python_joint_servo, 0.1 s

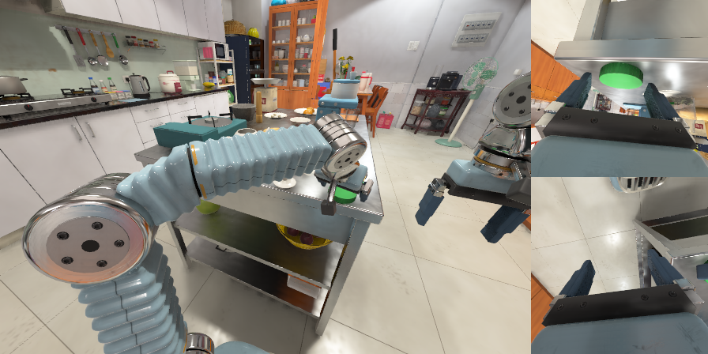R joints -21 9 3 71 -20 108 19, 424 -203 39, 0 0 -100, 0 100 0, 94. L joints -49 8 -5 94 -36 56 35, 491 0 26, 64 -19 -75, 29 96 0, 94. Torso joints 171. Camera 55 35 297, 78 34 -52, 40 -92 0
right.servo_j([-0.364, 0.156, 0.051, 1.236, -0.344, 1.878, 0.331])
right.gripper.move(0.094)
left.servo_j([-0.850, 0.141, -0.082, 1.635, -0.630, 0.983, 0.605])
left.gripper.move(0.094)
torso.move(0.171)

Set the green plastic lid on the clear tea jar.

left.servo_j([-0.845, 0.148, -0.085, 1.642, -0.632, 0.964, 0.607])
